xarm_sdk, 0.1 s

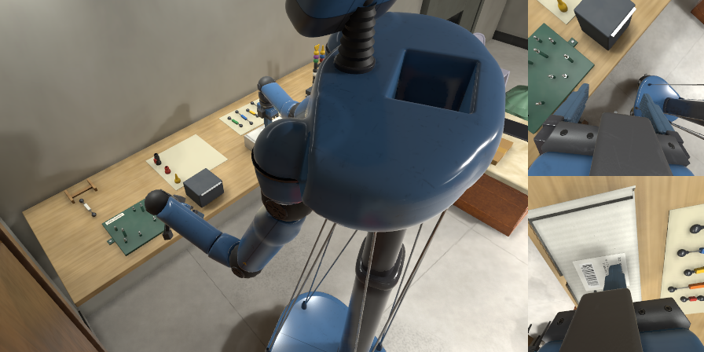R 505 -594 959, 1 -1 -100, 90 -43 1, 0. L 534 37 1022, 5 -52 -85, -99 -10 0, 94. Base. Camera -107 698 2049, 32 -64 -70, -91 -41 -4
right.set_servo_cartesian([505.3, -594.0, 959.2, 179.3, 0.1, 64.7])
right.set_gripper_position(0)
left.set_servo_cartesian([533.8, 37.1, 1021.6, 179.8, -31.7, -84.0])
left.set_gripper_position(850)
base.move(0.0, 0.0, 0.0)

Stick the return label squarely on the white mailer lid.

right.set_servo_cartesian([505.4, -594.0, 955.8, 179.2, 0.1, 64.7])
left.set_servo_cartesian([533.2, 37.5, 1021.8, 179.9, -31.8, -84.1])
base.move(0.0, 0.2, 0.0)
